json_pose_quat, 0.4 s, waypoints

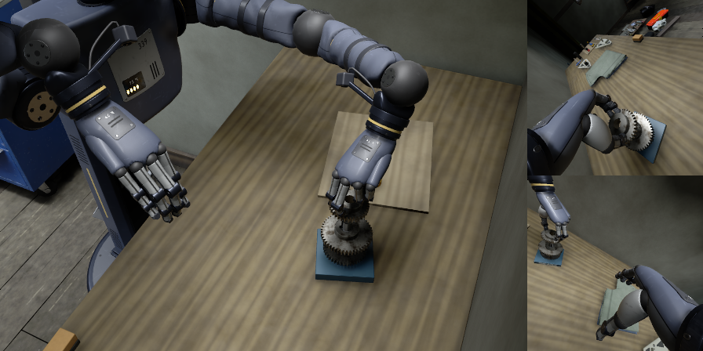R 463 -276 1149, 0 0 -100, 100 0 0, 96, tips 15 -12 123, 21 106 124, 4 106 125, -13 107 122, -28 104 102. L 639 -4 980, 0 0 -100, 9 100 0, 39, tips 15 -19 124, 24 -72 125, 6 -73 125, -10 -43 56, -22 -42 51. Base. Camera 917 -568 1683, -45 53 -72, 80 60 -5
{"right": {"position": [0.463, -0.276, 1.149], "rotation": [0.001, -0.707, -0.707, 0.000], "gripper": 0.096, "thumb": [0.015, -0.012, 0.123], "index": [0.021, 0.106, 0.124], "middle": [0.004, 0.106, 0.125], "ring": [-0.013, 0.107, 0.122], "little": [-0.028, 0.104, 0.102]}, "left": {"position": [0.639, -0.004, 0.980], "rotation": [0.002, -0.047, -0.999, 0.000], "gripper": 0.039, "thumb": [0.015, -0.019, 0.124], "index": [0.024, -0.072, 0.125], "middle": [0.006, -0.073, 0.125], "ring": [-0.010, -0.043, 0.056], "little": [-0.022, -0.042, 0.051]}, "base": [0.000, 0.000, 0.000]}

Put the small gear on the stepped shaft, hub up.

{"right": {"position": [0.462, -0.275, 1.149]}, "left": {"position": [0.639, -0.005, 0.975], "rotation": [0.002, -0.042, -0.999, 0.000], "gripper": 0.023, "thumb": [0.017, -0.045, 0.117], "index": [0.023, -0.059, 0.122], "middle": [0.006, -0.059, 0.121], "ring": [-0.010, -0.044, 0.056], "little": [-0.021, -0.042, 0.051]}}
